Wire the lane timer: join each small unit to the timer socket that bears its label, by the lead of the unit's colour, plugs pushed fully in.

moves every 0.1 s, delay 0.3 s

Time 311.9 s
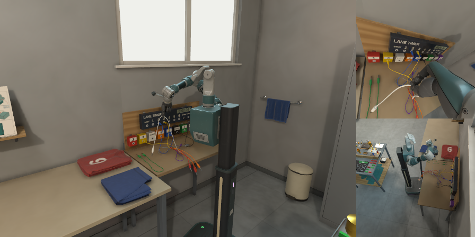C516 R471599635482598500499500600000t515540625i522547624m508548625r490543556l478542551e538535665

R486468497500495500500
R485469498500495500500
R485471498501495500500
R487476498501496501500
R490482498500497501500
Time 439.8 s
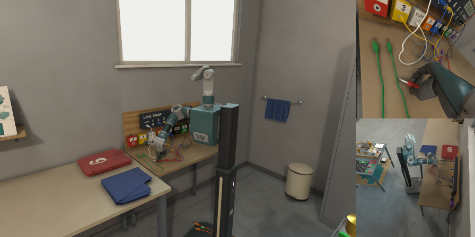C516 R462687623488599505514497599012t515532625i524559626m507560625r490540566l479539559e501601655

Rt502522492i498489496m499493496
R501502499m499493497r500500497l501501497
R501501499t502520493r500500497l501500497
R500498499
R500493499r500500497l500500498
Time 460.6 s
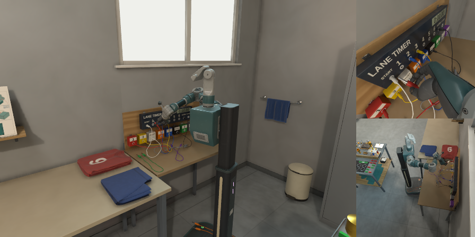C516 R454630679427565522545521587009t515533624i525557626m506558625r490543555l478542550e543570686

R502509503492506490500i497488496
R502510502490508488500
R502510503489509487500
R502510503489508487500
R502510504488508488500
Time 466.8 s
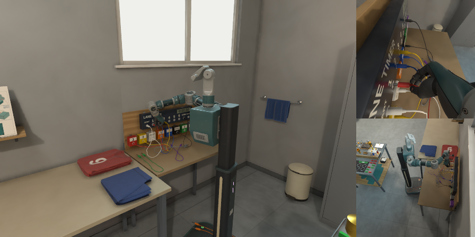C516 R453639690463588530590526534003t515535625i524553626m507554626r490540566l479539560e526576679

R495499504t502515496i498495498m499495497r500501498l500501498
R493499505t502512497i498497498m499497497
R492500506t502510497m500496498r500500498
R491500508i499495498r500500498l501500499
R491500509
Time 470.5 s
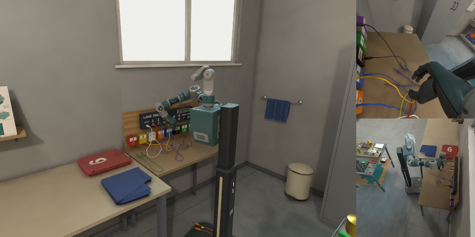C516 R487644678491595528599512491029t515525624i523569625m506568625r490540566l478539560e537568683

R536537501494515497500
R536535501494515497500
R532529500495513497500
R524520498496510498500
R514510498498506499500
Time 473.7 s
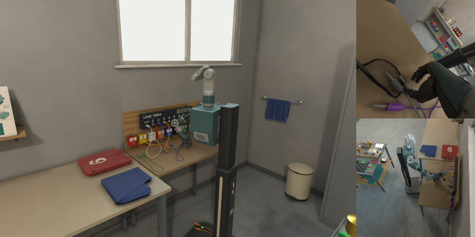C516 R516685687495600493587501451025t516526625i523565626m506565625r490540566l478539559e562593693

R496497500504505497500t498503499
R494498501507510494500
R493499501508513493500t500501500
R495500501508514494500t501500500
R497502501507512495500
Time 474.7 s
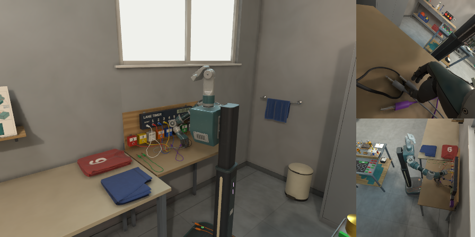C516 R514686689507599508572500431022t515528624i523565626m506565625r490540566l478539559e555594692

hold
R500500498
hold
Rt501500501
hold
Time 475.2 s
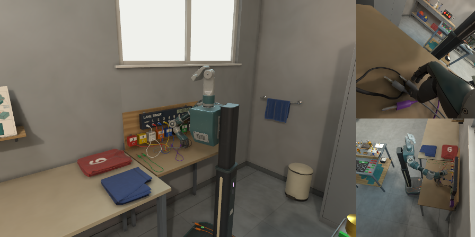C516 R514686689507599508572500431022t515528624i523565626m506565625r490540566l478539559e555594692

R500500498502502499500t500502500i500497500m500499500
R500500497504505496500i500499500
R500501497505505495500
R500503497m500499500
R501503498
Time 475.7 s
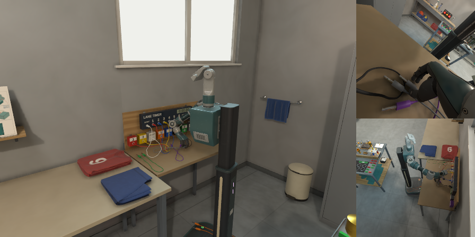C516 R514687689508599509571501429020t515529625i523564626m506565625r490540566l478539559e555594692

hold
hold
hold
Rm500501501
R500501500500501499500t500504500i500494500m500496501
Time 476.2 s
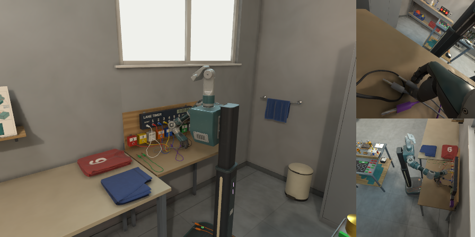C516 R514687688512599512568500427018t515530624i523564626m506563625r490540566l478539559e553595692

R501500501498504499500
R502500502498505498500t500505500i500493499m500496500
R501501501498505498500t500499500i500498499m500495500
R500501500499503499500t501502499i500497499m500499500
Rt501509497i499494498m500496498r500500499l501500499
R500501499500501500500t502518494i498491497m499493496r500500497l501500497
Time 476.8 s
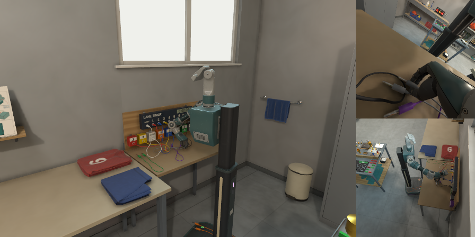C516 R514687689516598508564496423012t514532625i524559626m506559625r490540566l478539559e553596691

Rt502521493i498489496m499491496
Rr500500497
Rr500500497l500500498
Rl500500498
Rr500500497l500500498
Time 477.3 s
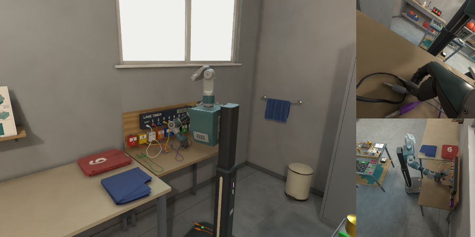C516 R514687689516598507562496422009t515534624i524558625m506558625r490540563l479540556e553596691

Rr500500497l501501498
R501499499
R500495499r500501497l500501498
R500488499
R500479499
R500474499501497500500r499501499l500501499
R501473498503493499500e502482501
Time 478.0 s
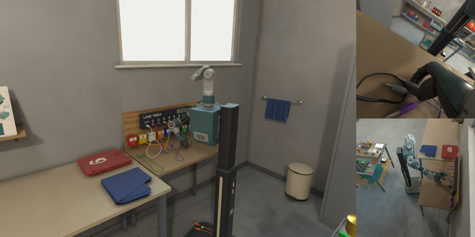C516 R514686689516598507563496422009t514534624i524558625m506558625r490540558l479541553e554595692

R502469499505488499500e502477500
R504462502506485499500r500502499
R507458507507483499500
R511457511507482499500
R515461516507482499500
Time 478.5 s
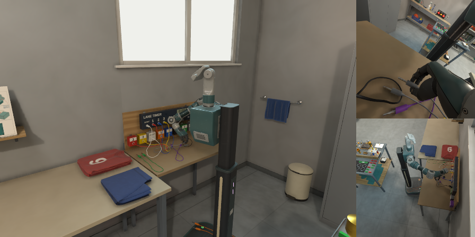C516 R515672690515598514572499430009t514534624i524558625m506558625r490542556l478542551e556585692

R518465521508482500500
R520470525508483501500
R522474529507483501500
R524478531507482501500e535490497
R524481533507482502500
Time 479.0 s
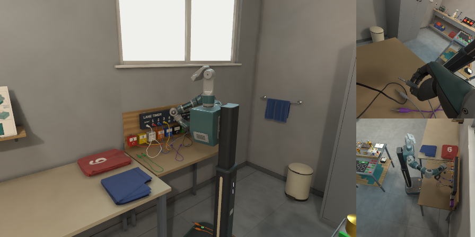C516 R521652699508595531590507457009t514534624i524558625m506558625r490543556l478542551e568574692

R524484535507482502500
R524487537507482503500
R522489538507482503500
R521491538507483504500e542520491
R518492540506483504500e540526490
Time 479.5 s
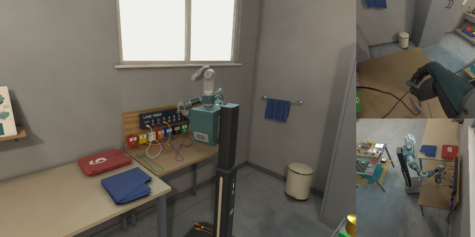C516 R533642717493590542598513489009t514534624i524558625m506558625r490543556l478542551e589573690

R517492542506482505500
R513492543506482505500
R510492544506482505500
R506493540505483505500
R502494533504486505500
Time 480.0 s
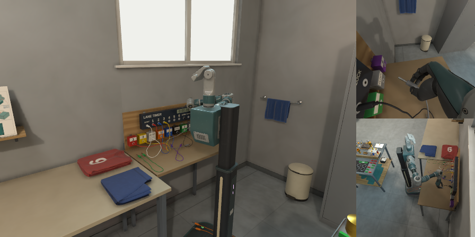C516 R542637739471584545595521522009t514534624i524558625m506558625r490543556l478542551e609583685

R498497521501489504500
R495501507498491501500
R493504498494491498500
R492505496492490496500
R493505496491490495500
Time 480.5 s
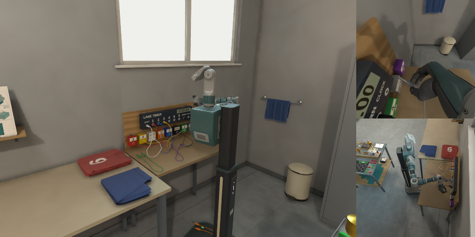C516 R543635756455580540585525546009t515534624i524558625m506558625r490543556l478542551e613586682

R493505496491489494500
R493505496492490494500
R493504497493491495500
R495503497495494497500
hold
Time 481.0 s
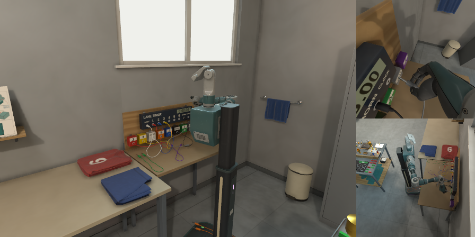C516 R539639754457588519578526557009t514534624i524558625m506558625r490543556l478542551e609584685

hold
hold
hold
hold
R498498503498499498500
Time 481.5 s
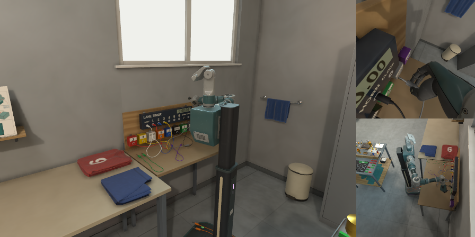C516 R537640753459591511575526561009t514534624i524558625m506558625r490543556l478542551e607583685

R495497508495497495500
R493495510494496494500
R493495509494497495500
R496496505
R497498503499499499500
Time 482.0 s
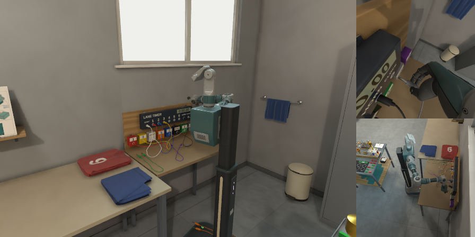C516 R536639756464593505574526562009t514534624i524558625m506558625r490543556l478542551e601580688

R498499502
R497499502500500500500
R498498501
hold
hold
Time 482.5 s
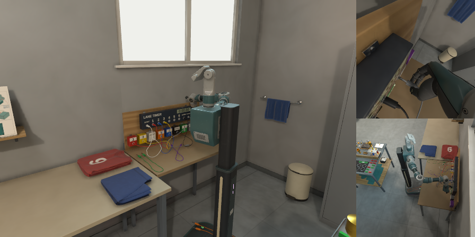C516 R534639758466594501574526562009t514534624i524558625m506558625r490543556l478542551e596579689

hold
R499499501
R497498503
R496498503501500501500
R497498502502501501500
R498498502
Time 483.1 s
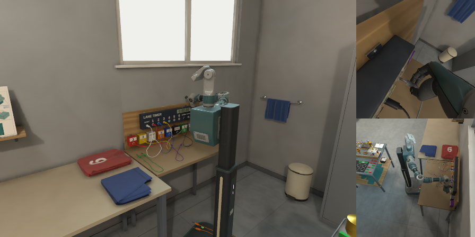C516 R533638760466594501574526562009t514534624i524557625m506558625r490543556l478542551e595578690

R497498503501500501500
R496498503
R496498502501500501500
Rt505520493
hold
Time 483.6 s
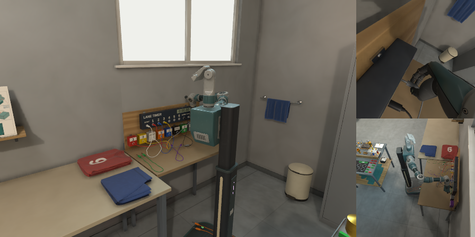C516 R532638761465594502574526562009t513534624i524557625m506558625r490543556l478542551e594578690

hold
R498498499
R499498497
R498498498
R497497499
R497498500
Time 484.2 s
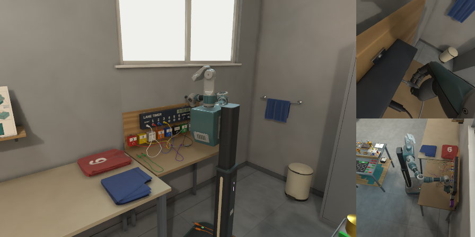C516 R532638761465594503574526562009t513534624i524557625m506558625r490543556l478542551e594578690

R497499500t506520493
hold
R497500500
R497501501
hold
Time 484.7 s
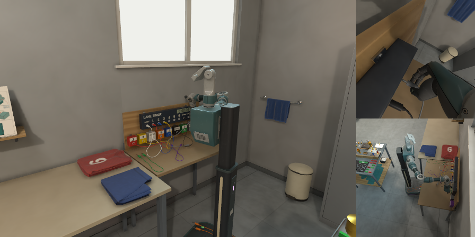C516 R532638761465594503574526562009t513534624i524557625m506558625r490543556l478542551e594578690

hold
R497499501
hold
hold
R497499501
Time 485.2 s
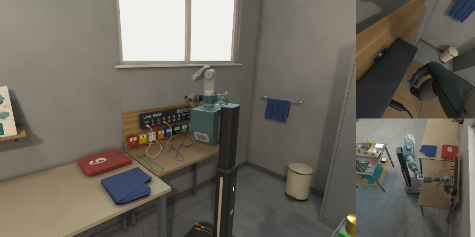C516 R532638761465594503574526562009t514534624i524557625m506558625r490543556l478542551e593578690

hold
R497499500
R497498498
R497497497
R496498497
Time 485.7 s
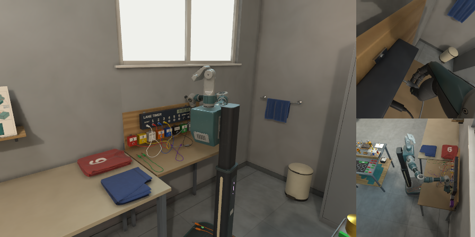C516 R532638761465594503574526562009t514534624i524557625m506558625r490543556l478542551e593578690

R496499497
R496500497
R497501498
R498502499
R499502499
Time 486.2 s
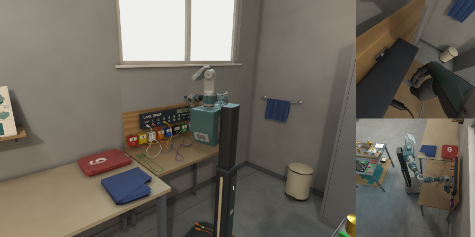C516 R531638761465594503574526562009t515534624i524558625m506558625r490543556l478542551e593578690

R500501500
R500500500
R499499500
R499498499
R498498499
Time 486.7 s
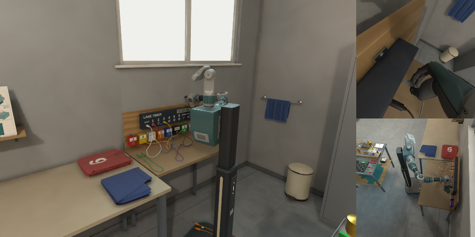C516 R531638761465593503574526562009t514534624i524558625m506558625r490543556l478542551e593578690

R497498499
R497499499
hold
R497500499
hold
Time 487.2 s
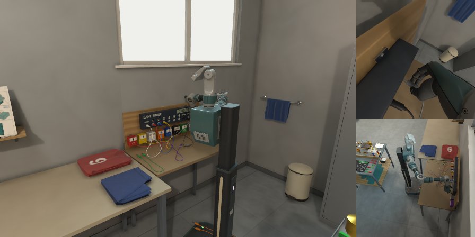C516 R531638761465594503574526562009t514534624i524558625m506558625r490543556l478542551e593578690

hold
R499500499t504515495i498492497m500494497
R501500499500500500500t501505499i499497499m500498499
R501500498501501500500t500499500i500501500m500501500
R502501496501503500500t500499500i500501500m500501500
R504501493503508502500t500498500i500502500m500502500
